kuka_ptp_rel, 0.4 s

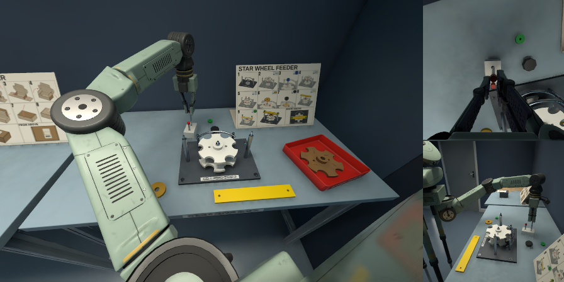R joints -20 114 87 71 68 100 -19, 783 -184 126, 0 -1 -100, -57 -82 1, 13. Torso joints 608. Base. Head -25 43. Camera 231 -35 462, 66 -31 -69, -43 -90 0

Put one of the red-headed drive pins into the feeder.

PTP_REL {A1 -3.51, A2 2.21, A3 -8.33, A4 6.30, A5 -2.02, A6 5.47, A7 27.49}
GRIP(0.3)
